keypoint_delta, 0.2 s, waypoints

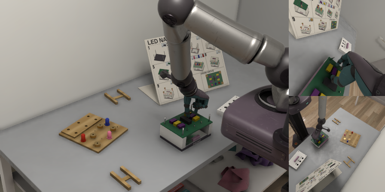R 217 800 1297, 1 100 1, 68 -1 74, 21, tips 15 22 124, 15 72 125, 6 44 74, -10 40 66, -21 39 60. Base. Camera 891, 2 49 87, 100 -3 0

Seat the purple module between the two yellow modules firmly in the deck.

R500508499503500504497500497t499502500i500499500m500500500r500500500l500500500 B500500500
